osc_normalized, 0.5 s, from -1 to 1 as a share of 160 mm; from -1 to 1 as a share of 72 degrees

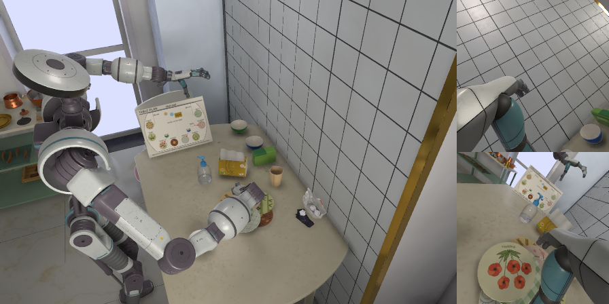R 657 -166 91, 7 8 -99, 2 100 8, 119, tips 21 -31 142, 30 147 142, 6 147 143. L 676 557 385, 64 -20 -74, -71 22 -67, 119, tips 21 31 142, 30 -147 142, 6 -147 143. Base. Camera 229 -1295 1441, 24 73 -64, 94 -35 -4

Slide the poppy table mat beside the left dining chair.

[-0.146, 0.085, -0.204, -0.013, -0.049, 0.170, -1.00, 0.000, 0.000, 0.000, 0.000, 0.000, 0.000, 0.000, 0.000, 0.000, 0.000, 0.000, 0.000, 0.000, 0.000, 0.000, -1.00, 0.000, 0.000, 0.000, 0.000, 0.000, 0.000, 0.000, 0.000, 0.000, 0.000, 0.000, 0.000]
